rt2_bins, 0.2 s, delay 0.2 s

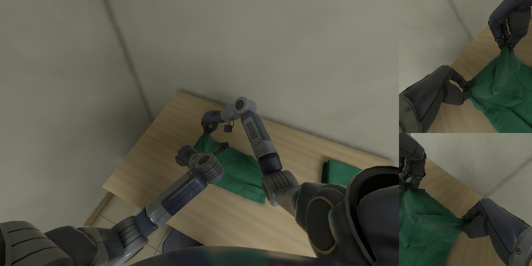R 533 -96 907, -3 13 -99, 50 86 10, 0, tips 16 38 124, 21 50 126, 4 49 126, -13 47 121, -28 49 109. L 393 -2 909, 11 1 -99, -80 -59 -10, 0, tips 17 -37 125, 22 -53 126, 9 -52 126, -13 -47 121, -28 -49 109. Base. Camera 104 -9 1547, 55 -6 -83, -11 -99 0

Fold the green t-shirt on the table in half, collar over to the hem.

0 120 114 143 133 125 129 255 128 128 128 128 128 128 128 128 128 128 128 128 128 128 128 119 114 144 132 126 128 255 128 128 128 128 128 128 128 128 128 128 128 128 128 128 128 128 128 128
